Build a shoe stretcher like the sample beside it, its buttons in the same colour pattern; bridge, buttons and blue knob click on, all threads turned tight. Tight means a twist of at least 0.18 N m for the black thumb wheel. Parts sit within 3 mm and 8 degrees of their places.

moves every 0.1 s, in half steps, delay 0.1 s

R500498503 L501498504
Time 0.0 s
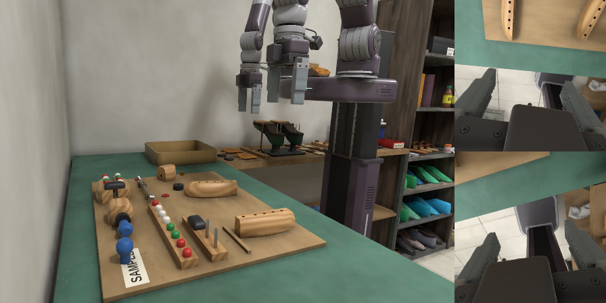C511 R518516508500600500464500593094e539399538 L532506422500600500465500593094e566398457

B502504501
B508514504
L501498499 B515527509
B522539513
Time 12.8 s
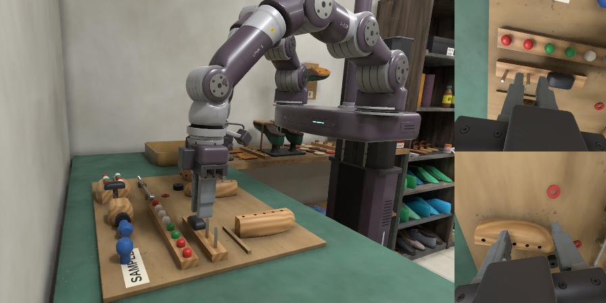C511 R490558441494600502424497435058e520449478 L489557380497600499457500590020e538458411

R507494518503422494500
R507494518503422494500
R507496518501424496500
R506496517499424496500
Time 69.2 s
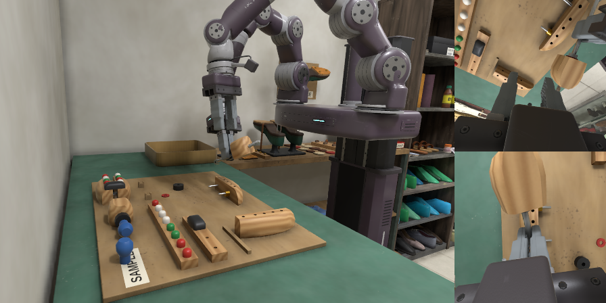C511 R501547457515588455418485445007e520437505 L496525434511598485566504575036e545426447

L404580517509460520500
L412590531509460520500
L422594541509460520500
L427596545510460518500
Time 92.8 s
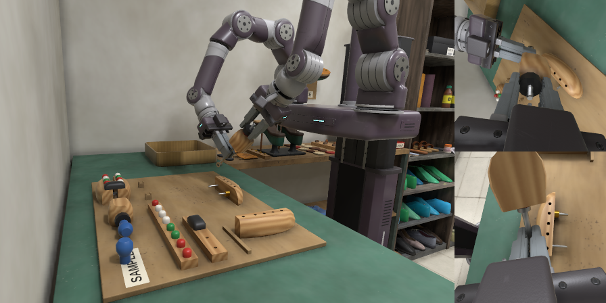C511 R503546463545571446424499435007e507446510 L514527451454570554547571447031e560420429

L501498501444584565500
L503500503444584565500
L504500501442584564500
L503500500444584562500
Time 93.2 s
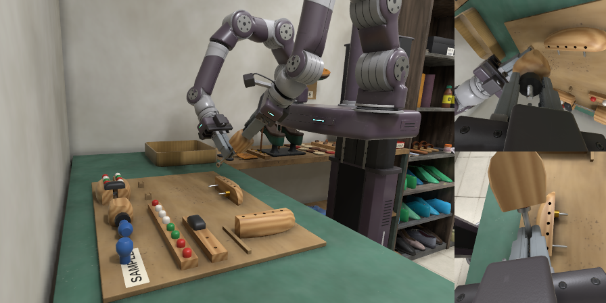C511 R503546463545571446424499435007e507446510 L514527451454570555479551417031e561421429

L503500500442586564500
L503500500444584565500e504504504
L503500500442584567500
L503498500444584565500
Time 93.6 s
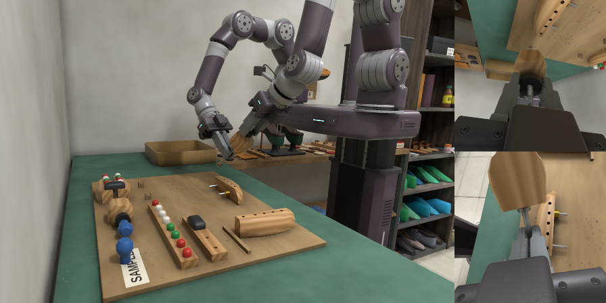C511 R503546463545571446424499435007e507446510 L515527451454570555416487447031e562421430

L500498500442586564500
L500498500441586565500
L501500501442586567500
L503500500444584565500
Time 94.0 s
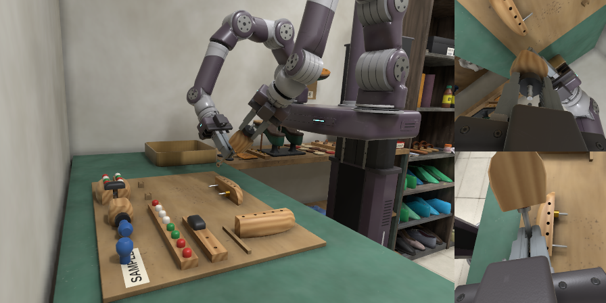C511 R503546463545571445423499436007e507446510 L515527451455570555424438517031e565422431

L501498499444584565500e509504506
L501498499442584564500
L500500500442584564500
L501500501442584567500
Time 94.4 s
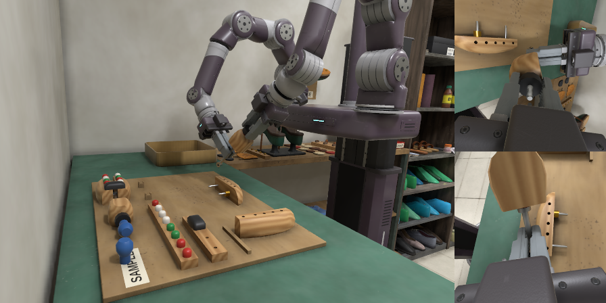C511 R503546463545570445423499436007e507446510 L515527451455570555487434574031e567424432

L501498501442584567500
L501498501444584565500
L500498500444584565500
L501498501448576561512
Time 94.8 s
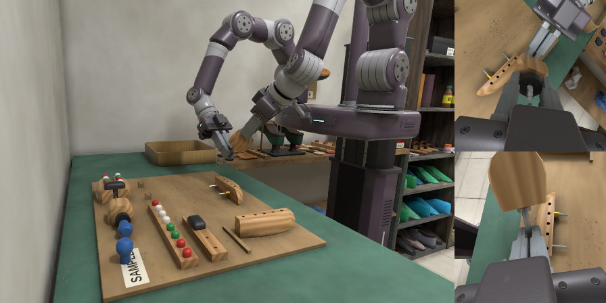C511 R503546463546570445424499436007e507446511 L515527451455570555561479577031e571426434

L501498501465548538500
L501498501486518514500
hold
hold
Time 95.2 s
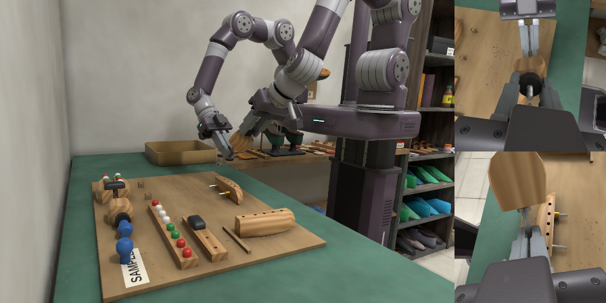C511 R503546463546570445424499435007e507446511 L515527451454571554585517549031e574428436

hold
L503500500504494496500
L503498500523466474500
L501498501542434449500
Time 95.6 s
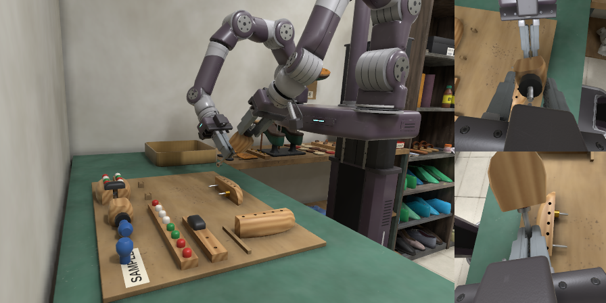C511 R503546463545571446424499435007e507446510 L514527451454571554585516551043e574428436

L501500501554418438500
L501500501556414435500
L501498501556414435500
L503498503556416435500
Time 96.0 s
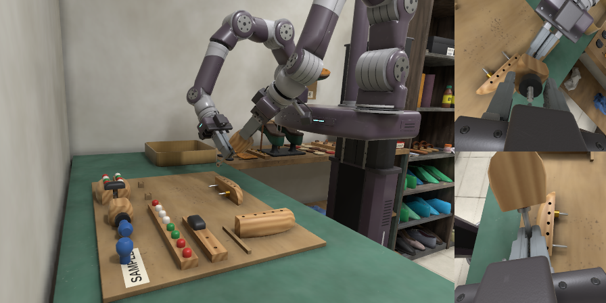C511 R503546463545571446424499435007e507446510 L514527451454571554551471581043e570425434

L504498501555416436500
L503498500556414435500
L501498501556416435500
L501500501555416436500
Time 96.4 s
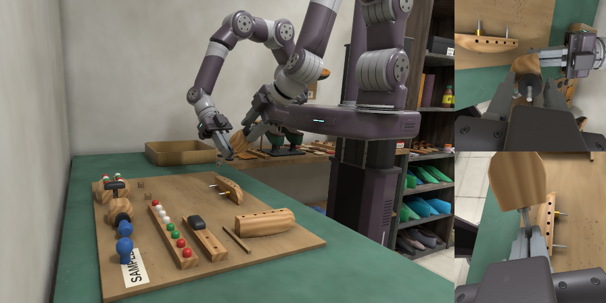C511 R503546463545571446424499435007e507446510 L515527451454571554465430562043e567423433

L501500501556416435500
L501498501556416435500
L501498501555416436500
L501498501555416436500
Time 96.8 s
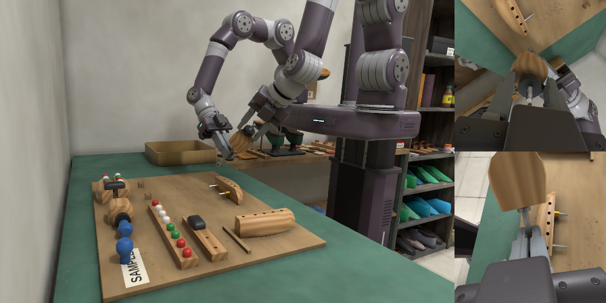C511 R503546463545571446424499435007e507446510 L514527451455571554414448496043e564422431

L503498500555416436500
L503498500556414435500
L501500501556414435500
L501500501556416435500
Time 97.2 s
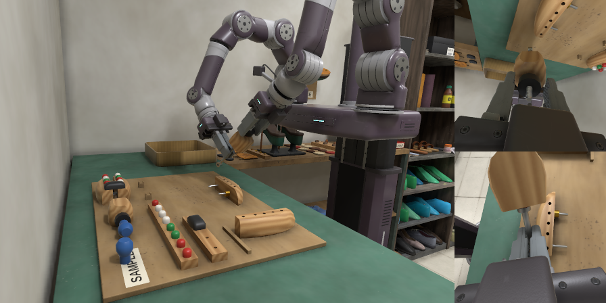C511 R503546463545571446424499435007e507446510 L515527451454570554426504433043e562421430

L501498501555416433500
L501498501554414435500
L501498501554414435500
L501498501555416436500
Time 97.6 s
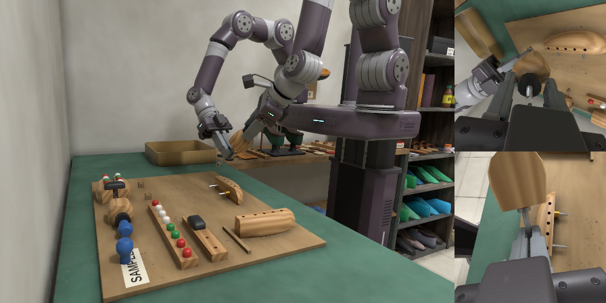C511 R503546463545571446424499435007e507446510 L514527451455571554492558419043e560420429

L503498500555416436500
L503498500556414435500
L501498501555416436500
L501498501552420439500
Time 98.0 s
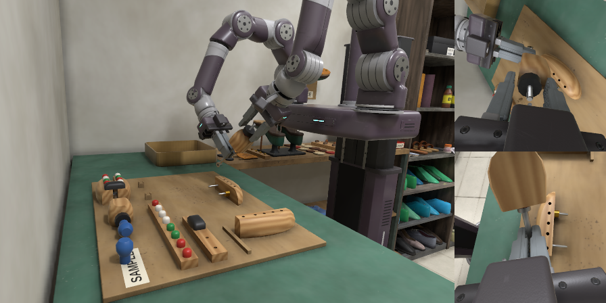C511 R503546463545571446424499435007e507446510 L515527451454571554563569464043e560420428

L501500501532450462500
L501498501513480484500
hold
hold
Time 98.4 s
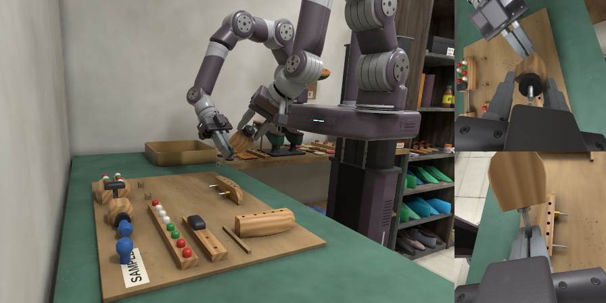C511 R503546463545571446424499435007e507446510 L514527451454571554587549509043e559420428

L503500500500502500460
L503500500500500500460
L501498501500500500471
L501498501
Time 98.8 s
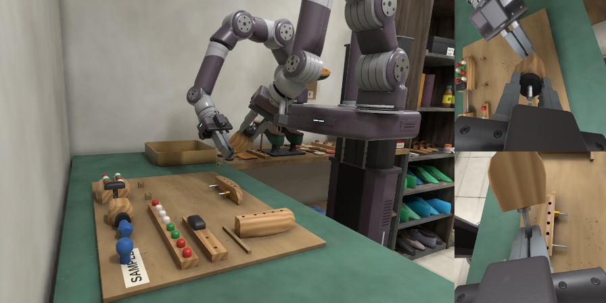C511 R503546463545571446424499435007e507446510 L515527451455571554587549509029e559420428

L501498501496506507500
L501498501477534528500
L501498501458566551500
L501498501446582562500
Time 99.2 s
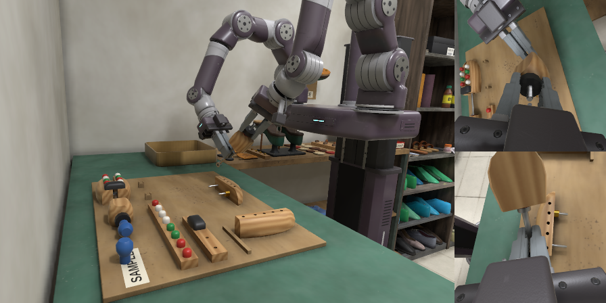C511 R503546463545571446424499435007e507446510 L515527451454571554583556497029e559420428

L501498501444586565500
L501498501445586567500
L503500500445586567500e499504499
L503500500445584564500
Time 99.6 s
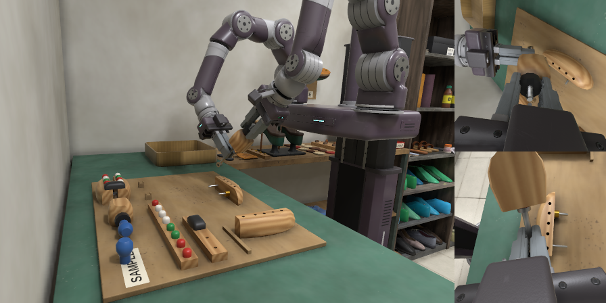C511 R503546463545571446424499436007e507446510 L514527451454571554528569434029e560420429

L503500500444586565500
L503500503444584565500
R501496501499498501500 L504498501442586567500
L503498500442586564500
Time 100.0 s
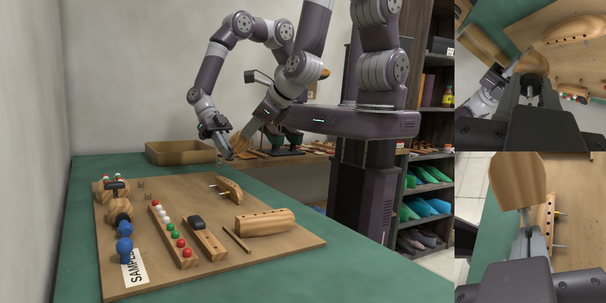C511 R503546463545571446424499435007e507446510 L514527451454570555453533418029e561421429

L503500500442586564500e503502503
L501500501442584564500
L501500501441586565500
L503500500442584564500
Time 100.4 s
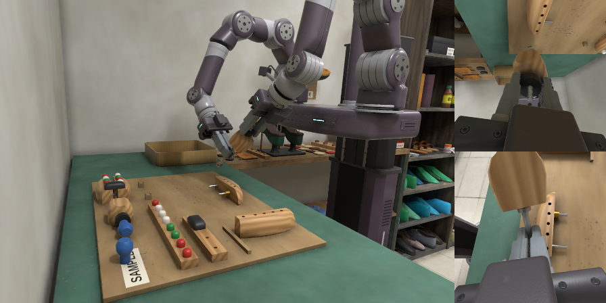C511 R503546463545570445424499435007e507446510 L514527451454570555412472462029e562421430

L503500500442584564500
L501500499442584564500
L500500500441584565500
L500500500441584565500
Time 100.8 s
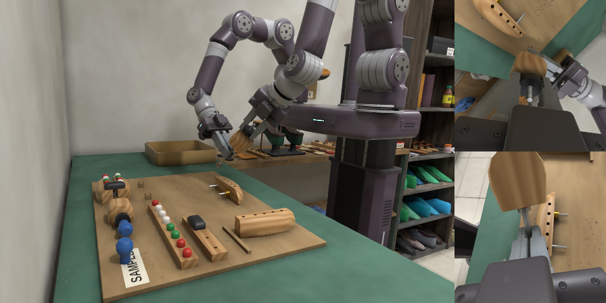C511 R503546463545570445424499435007e507446510 L515527451454570555436431534029e565423431

L501498501441584565500e511506508
L503498500442584567500
L500500500444584565500
L500498500444582565500
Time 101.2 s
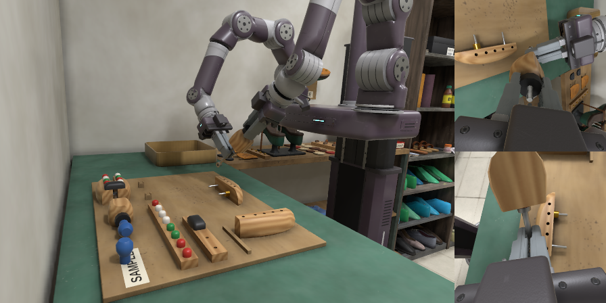C511 R503546463545570445424499435007e507446510 L515527451455570555508442581029e568424433

L501498501444582565500
L501498501444584565500
L501498501446578562514
L500498500466550540500
